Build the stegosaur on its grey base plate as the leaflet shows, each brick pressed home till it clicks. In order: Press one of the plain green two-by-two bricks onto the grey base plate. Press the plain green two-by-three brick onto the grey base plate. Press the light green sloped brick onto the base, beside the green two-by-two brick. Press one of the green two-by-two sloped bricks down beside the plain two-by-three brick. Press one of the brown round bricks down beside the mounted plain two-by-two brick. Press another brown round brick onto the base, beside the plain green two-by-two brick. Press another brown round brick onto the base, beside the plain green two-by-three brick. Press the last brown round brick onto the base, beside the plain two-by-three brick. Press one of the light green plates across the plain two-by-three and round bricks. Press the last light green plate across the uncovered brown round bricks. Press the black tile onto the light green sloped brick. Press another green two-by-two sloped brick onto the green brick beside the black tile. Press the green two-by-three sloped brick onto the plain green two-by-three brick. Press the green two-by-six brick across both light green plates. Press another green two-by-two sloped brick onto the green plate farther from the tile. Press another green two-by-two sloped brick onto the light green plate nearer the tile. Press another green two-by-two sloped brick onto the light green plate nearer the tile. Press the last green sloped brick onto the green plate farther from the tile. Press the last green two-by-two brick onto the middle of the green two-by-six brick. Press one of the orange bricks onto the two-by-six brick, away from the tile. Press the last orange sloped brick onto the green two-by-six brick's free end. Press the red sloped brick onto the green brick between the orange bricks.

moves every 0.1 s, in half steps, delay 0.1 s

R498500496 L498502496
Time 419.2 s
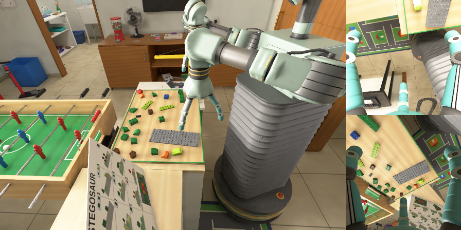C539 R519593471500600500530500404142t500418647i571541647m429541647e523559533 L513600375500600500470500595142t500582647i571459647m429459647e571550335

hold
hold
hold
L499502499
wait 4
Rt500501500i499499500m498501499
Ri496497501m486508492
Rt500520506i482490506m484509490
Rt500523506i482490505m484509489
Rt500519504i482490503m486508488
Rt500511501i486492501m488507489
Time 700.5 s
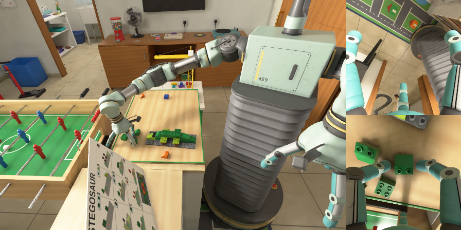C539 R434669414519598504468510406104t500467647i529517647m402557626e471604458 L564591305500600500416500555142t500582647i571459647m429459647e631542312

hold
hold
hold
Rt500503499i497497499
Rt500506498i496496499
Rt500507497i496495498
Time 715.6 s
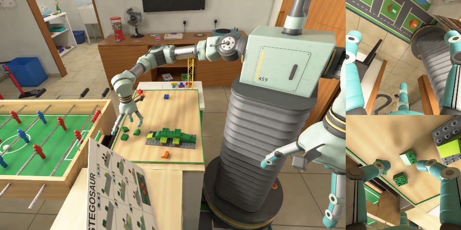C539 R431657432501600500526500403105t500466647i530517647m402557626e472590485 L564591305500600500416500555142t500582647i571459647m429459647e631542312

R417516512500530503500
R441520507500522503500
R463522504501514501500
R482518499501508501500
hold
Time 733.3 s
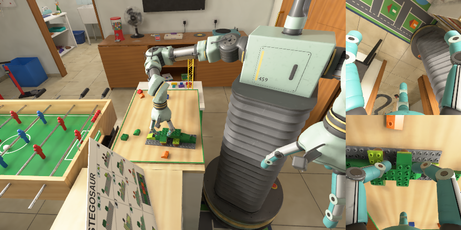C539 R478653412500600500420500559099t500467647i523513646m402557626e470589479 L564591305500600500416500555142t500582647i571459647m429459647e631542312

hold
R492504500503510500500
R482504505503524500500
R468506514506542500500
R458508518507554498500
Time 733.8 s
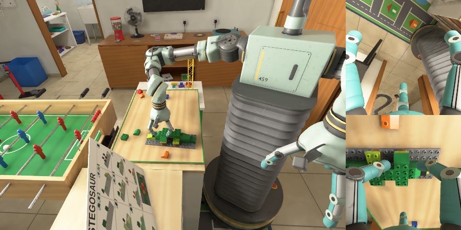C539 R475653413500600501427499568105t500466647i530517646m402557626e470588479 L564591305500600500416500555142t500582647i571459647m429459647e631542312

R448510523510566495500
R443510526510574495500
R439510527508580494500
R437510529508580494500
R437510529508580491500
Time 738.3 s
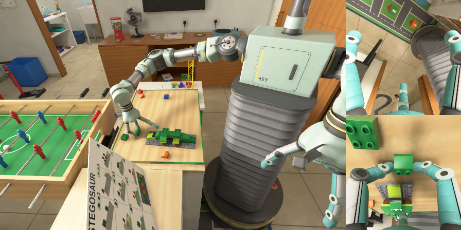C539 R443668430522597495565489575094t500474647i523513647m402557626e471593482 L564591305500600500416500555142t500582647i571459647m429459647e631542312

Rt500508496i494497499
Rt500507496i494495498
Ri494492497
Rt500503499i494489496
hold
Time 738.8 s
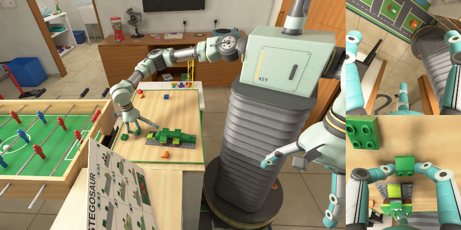C539 R443668430522597495565489575092t500478645i521515648m402557626e471593482 L564591305500600500416500555142t500582647i571459647m429459647e631542312

hold
R497492497
R497480497
R497464497
R498456496
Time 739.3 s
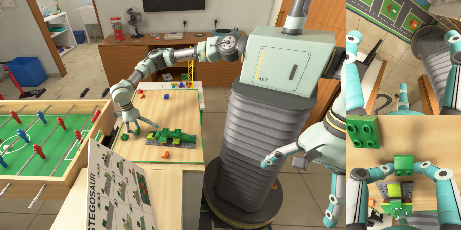C539 R443667430522597495565489575092t500476646i522513647m402557626e471592483 L564591305500600500416500555142t500582647i571459647m429459647e631542312

R498458496
R500468497
R500482497
hold
hold
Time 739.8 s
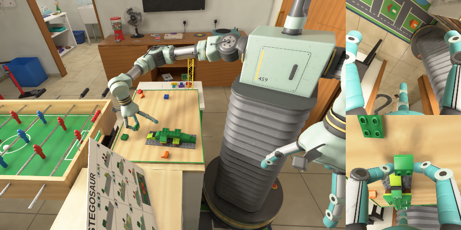C539 R443659430522597495565489575092t500476646i522513647m402557626e471588484 L564591305500600500416500555142t500582647i571459647m429459647e631542312

hold
R510498493500488500500
R524496487500476500500
R543490478501458501500
R559488470501446501500
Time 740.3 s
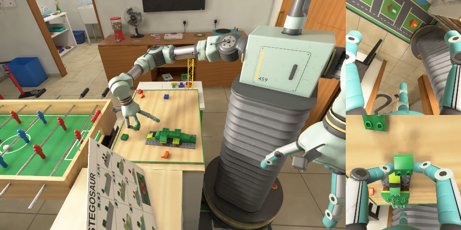C539 R447658429522597498556489582092t500476646i522513647m402557626e471588484 L564591305500600500416500555142t500582647i571459647m429459647e631542312

R575484464500432500500
R584482461501424499500
R591480459501418499500
R592480458501416499500
R592480458501416499500
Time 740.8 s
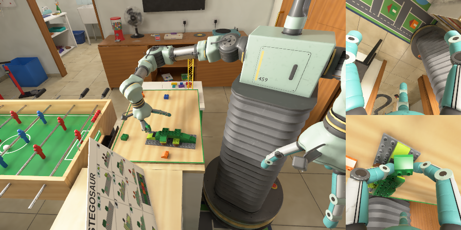C539 R464653422520597511504488599092t500476646i522513647m402557626e470589480 L564591305500600500416500555142t500582647i571459647m429459647e631542312

R592478458501416499500
R594480459501416499500
R594480459500418497500
R588486462500424497500
R578492467501432499500
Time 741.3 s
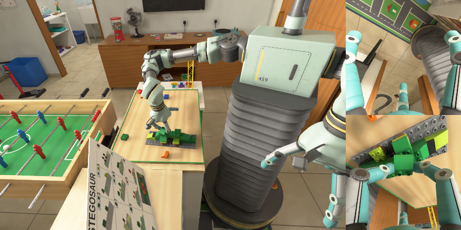C539 R482649414512597520451488586092t500476646i522513647m402557626e468590471 L564591305500600500416500555142t500582647i571459647m429459647e631542312

R561506473500442500500
R545518479500454500500
R525528488501470499500
R510530493
hold
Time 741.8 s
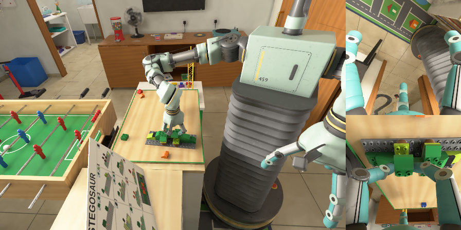C539 R493651410504597523423488563092t500476646i522513647m402557626e467592461 L564591305500600500416500555142t500582647i571459647m429459647e631542312

R500512497499498499500
R500506497
hold
hold
hold
R503502494504502507500
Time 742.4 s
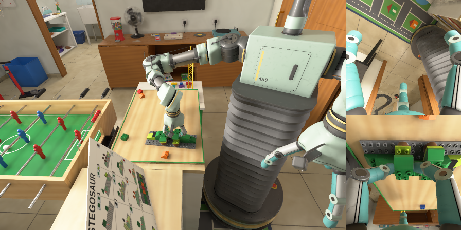C539 R493653410504597522422489562092t500476646i522513647m402557626e468593461 L564591305500600500416500555142t500582647i571459647m429459647e631542312

R504504493507504510500
R504514493
R501524496504502504500
R500528497
R500526500
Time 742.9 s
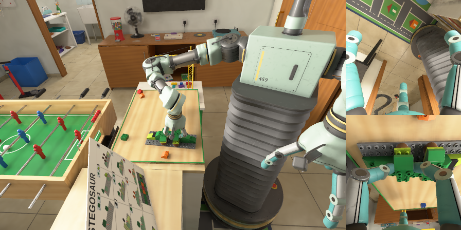C539 R493655410500597526424484562092t500476646i522513647m402557626e468594458 L564591305500600500416500555142t500582647i571459647m429459647e631542312

R501520501
R500514503
R500510500
R500508500
R500508497
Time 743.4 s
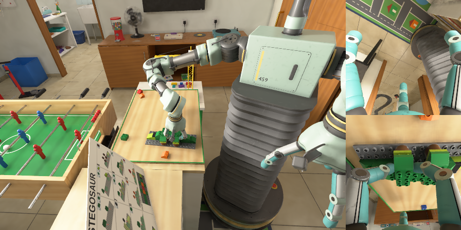C539 R493658410500597526424483562092t500476646i522513647m402557626e468595458 L564591305500600500416500555142t500582647i571459647m429459647e631542312

R500508497
R500508497
R503508497
hold
hold
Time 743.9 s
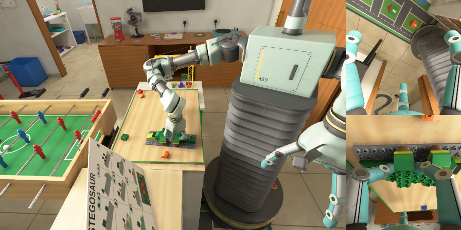C539 R494659411500597526424483563092t500476646i522513647m402557626e468596458 L564591305500600500416500555142t500582647i571459647m429459647e631542312

R500506497
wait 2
Rt500488500i510506500
Rt500485499
Rt500485499i510505499
Rt500496501i504502500
Rt500503501i500499500
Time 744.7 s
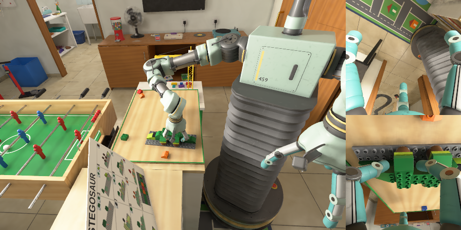C539 R494660411500597526424483562108t500462645i530518647m402557626e468596458 L564591305500600500416500555142t500582647i571459647m429459647e631542312

Rt500505501i498499500
Ri498499500
Rt500502501
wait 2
R500488497
R500476497
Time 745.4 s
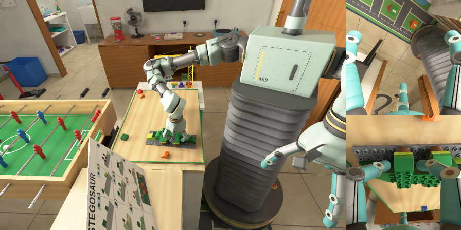C539 R494660411500597526424483562105t500466647i530517646m402557626e468596458 L564591305500600500416500555142t500582647i571459647m429459647e631542312

R500470497492500500500
R500474497483500500500
R498482496472500501500
R497488494466500501500
R497494494467500500500
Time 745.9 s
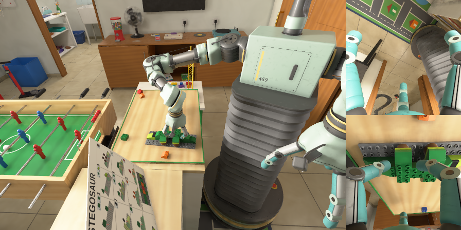C539 R494655410500598518424488564105t500466647i530517646m402557626e468594463 L564591305500600500416500555142t500582647i571459647m429459647e631542312

R497496494475500501500
R498500493484500499500
R498500493
hold
hold
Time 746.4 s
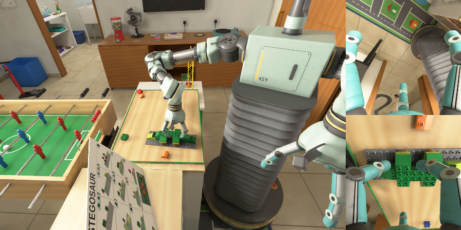C539 R493653409500600500424500565105t500466647i530517646m402557626e469592472 L564591305500600500416500554142t500582647i571459647m429459647e631542312

hold
hold
Rt500511502i493496502
Rt500508503
Rt500510502i493496502
Rt500515499i493496501
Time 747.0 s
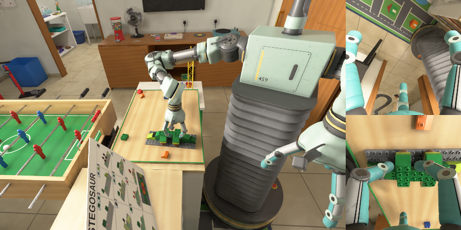C539 R493653409500600500424500565095t500474649i524514648m402557626e469592472 L564591305500600500416500555142t500582647i571459647m429459647e631542312

Rt500517497i492495501
Ri491495499
Ri489494497
Ri490495497
hold
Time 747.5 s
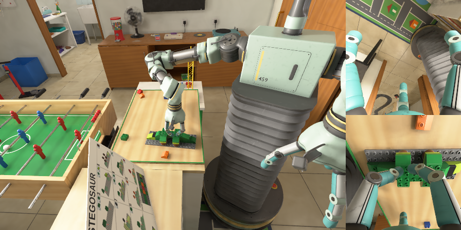C539 R493653409500600500424500565074t500492647i512507648m402557626e469592472 L564591305500600500416500555142t500582647i571459647m429459647e631542312

Ri497498499
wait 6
R501510499
R501516499
R501522499
R500526497
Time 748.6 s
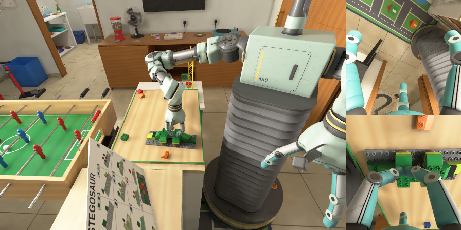C539 R493655409500600500424500565071t500492647i508505647m402557626e469593472 L564591305500600500416500555142t500582647i571459647m429459647e631542312

R499530499
R500538500t500499500
R500534500t500497501i500498501
Rt500496502i499496501
R499532501t500494504i498493501
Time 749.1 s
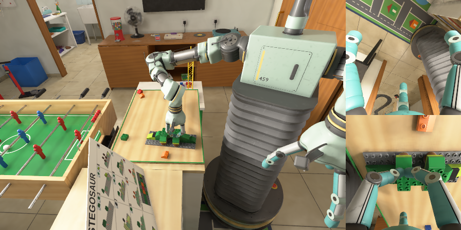C539 R493656409499600499424500565069t500494645i506505645m402557626e469594473 L565591305500600500416500554142t500582647i571459647m429459647e631542312

Rt500494505i498491500
R500532500t500493505i499491500
hold
R500528500
R500522500
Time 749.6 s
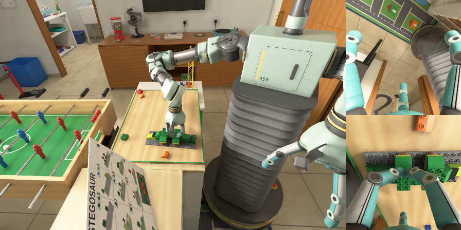C539 R493656409499600499424500565068t500493646i505504646m402557626e469594472 L565591305500600500416500555142t500582647i571459647m429459647e631542312

R501514501
R501502501
R501492501t500500499i502501500
R503484500t500502497
R501484499t500503497
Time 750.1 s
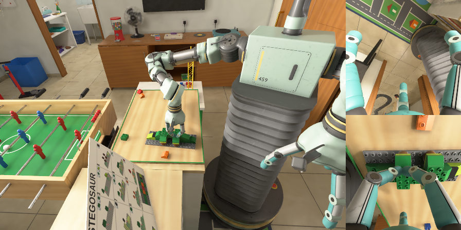C539 R493655409500600500424500565070t500491647i507504647m402557626e469593472 L564591305500600500416500555142t500582647i571459647m429459647e631542312

R501488499t500501500
hold
hold
hold
Rt500490500i508504500
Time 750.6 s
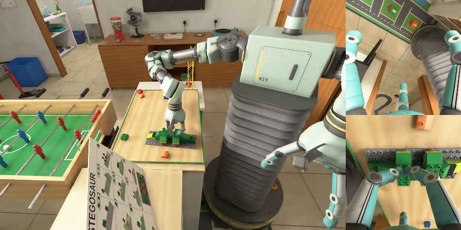C539 R493653409500600500424500565070t500492647i507504647m402557626e469592473 L564591305500600500416500555142t500582647i571459647m429459647e631542312

Rt500491498
Rt500490498i507504499
Rt500486500i507504499
Rt500484501i508505499
Rt500488501i509505500
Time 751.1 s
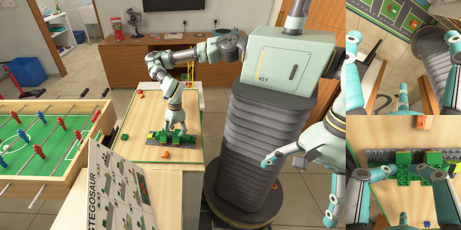C539 R493653409500600500424500565092t500472646i518510646m402557626e469592473 L564591305500600500416500555142t500582647i571459647m429459647e631542312

Ri511506501
Ri509505501
hold
hold
R482504499500512500500
